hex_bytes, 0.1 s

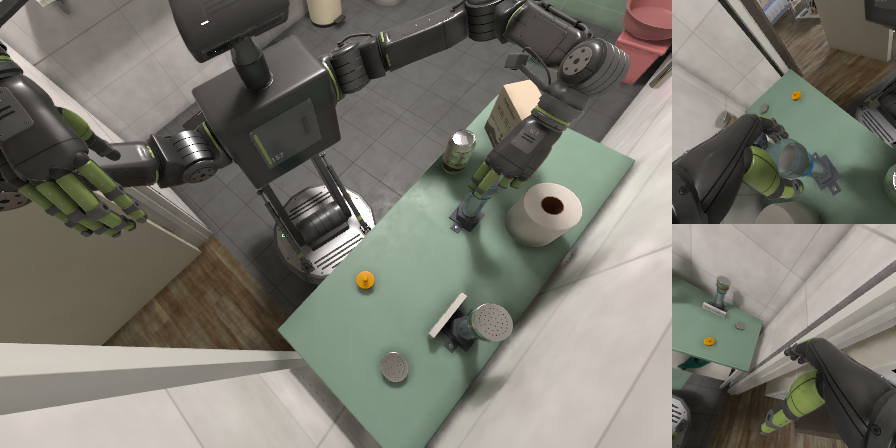R -318 293 201, 0 100 0, 53 0 -85, 96, tips 15 -12 123, 21 106 124, 4 106 125, -13 107 122, -28 104 102. L 240 556 325, -1 100 0, 75 1 66, 66, tips 15 -6 125, 24 -87 126, 7 -87 125, -10 -40 59, -22 -40 54. Camera 743, -12 91 40, 99 14 0

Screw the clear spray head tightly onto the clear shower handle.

8008008008008008000008008008008008008008008008008008008008008008007FE8088027E17FD5E953980080080080D8028008008008008008008007F37F77FB
